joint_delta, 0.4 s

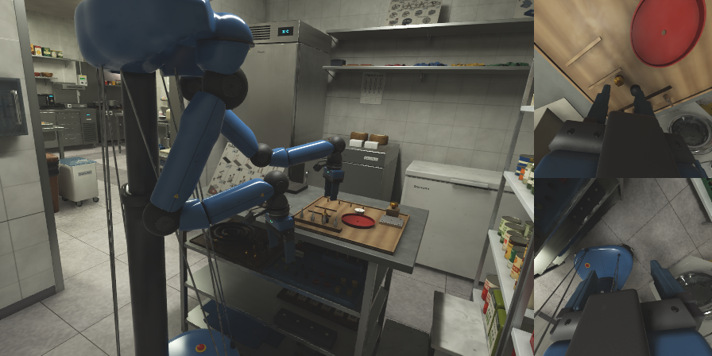R joints 0 -31 140 0 -100 -4, 269 -216 918, 15 0 -99, 8 -100 1, 94. L joints -14 40 66 0 -106 7, 639 74 972, 0 0 -100, -13 -99 0, 44. Torso joints 735. Base. Camera -126 -982 1383, 38 89 -26, 92 -38 5

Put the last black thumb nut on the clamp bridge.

R499500500500500501500 L452449506501544643500 B500500500
